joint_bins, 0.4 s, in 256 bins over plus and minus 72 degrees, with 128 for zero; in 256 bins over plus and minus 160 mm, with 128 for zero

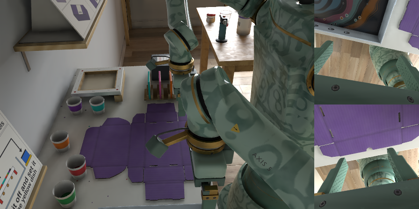R joints 126 9 -113 109 131 -76 112, 396 7 956, -1 2 -100, 0 -100 -2, 69. L joints 77 74 -48 125 152 -141 104, 387 350 1018, 0 -1 -100, 0 -100 1, 110. Torso joints 272. Base. Camera 461 669 1456, 1 -80 -60, -100 2 -4

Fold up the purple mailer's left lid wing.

108 140 125 101 119 127 95 104 121 93 120 109 101 132 132 132 129 128 128 128
